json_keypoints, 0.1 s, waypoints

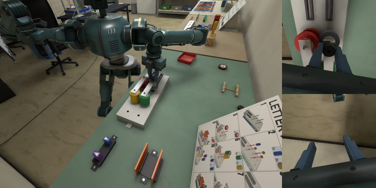R 289 -265 242, 0 1 -100, -1 100 1, 62. L 306 301 133, 0 0 -100, 53 85 0, 27. Base. Camera 844 310 542, -71 -10 -70, -10 99 -5
{"right": {"points": [289.5, -265.3, 362.2, 289.6, -305.3, 242.0, 288.8, -223.7, 242.5]}, "left": {"points": [305.7, 300.8, 253.2, 318.0, 320.8, 133.2, 293.2, 281.1, 133.2]}, "base": [0.0, 0.0, 0.000]}

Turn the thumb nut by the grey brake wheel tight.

{"right": {"points": [289.6, -264.4, 362.1, 289.3, -305.4, 242.1, 289.0, -223.8, 242.0]}, "left": {"points": [305.6, 300.8, 253.2, 319.9, 315.4, 133.2, 291.4, 286.4, 133.2]}, "base": [-0.7, -0.7, 0.001]}
